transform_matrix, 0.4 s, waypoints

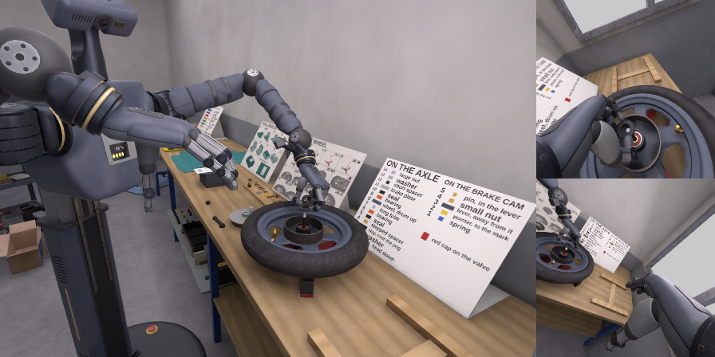R 470 -241 367, 21 15 -97, 79 55 26, 96, tips 15 -11 124, 21 103 125, 4 105 126, -13 105 122, -28 103 103. L 561 189 157, -14 -27 -95, -85 53 -3, 18, tips 17 -23 107, 17 -68 108, 6 -44 67, -10 -42 60, -21 -41 54. Base. Camera 694 -568 523, -29 89 -34, 95 32 2
right matrix: -0.573 0.791 0.212 0.470 0.819 0.555 0.146 -0.241 -0.002 0.257 -0.966 0.367; gripper: 0.096; thumb: 0.015 -0.011 0.124; index: 0.021 0.103 0.125; middle: 0.004 0.105 0.126; ring: -0.013 0.105 0.122; little: -0.028 0.103 0.103
left matrix: -0.513 -0.847 -0.141 0.561 -0.801 0.531 -0.274 0.189 0.307 -0.028 -0.951 0.157; gripper: 0.018; thumb: 0.017 -0.023 0.107; index: 0.017 -0.068 0.108; middle: 0.006 -0.044 0.067; ring: -0.010 -0.042 0.060; little: -0.021 -0.041 0.054
base: 0.000 0.000 0.000

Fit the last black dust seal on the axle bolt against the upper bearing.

right matrix: -0.574 0.791 0.212 0.470 0.819 0.555 0.146 -0.241 -0.002 0.257 -0.966 0.367; thumb: 0.015 -0.011 0.123; index: 0.021 0.104 0.125; ring: -0.013 0.106 0.122; little: -0.027 0.103 0.103
left matrix: -0.515 -0.845 -0.144 0.561 -0.799 0.535 -0.275 0.188 0.309 -0.027 -0.951 0.143; gripper: 0.015; thumb: 0.016 -0.025 0.106; index: 0.017 -0.064 0.106; middle: 0.006 -0.044 0.066; ring: -0.010 -0.042 0.059
